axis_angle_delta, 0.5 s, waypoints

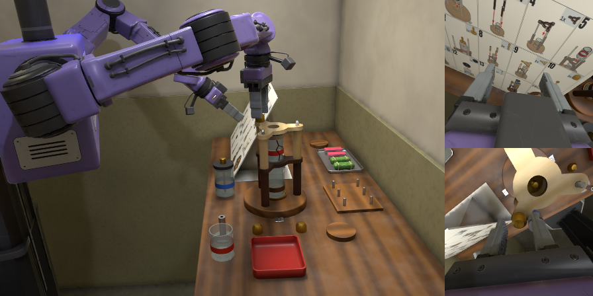R 551 40 253, 0 0 -100, -65 -76 0, 42. L 556 270 187, 71 -4 -71, -5 -100 0, 80. Camera 173 -906 541, 25 90 -36, 95 -29 -7

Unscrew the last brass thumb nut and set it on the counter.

right position: 0.0 0.0 -1.4
left position: 0.0 0.0 0.0
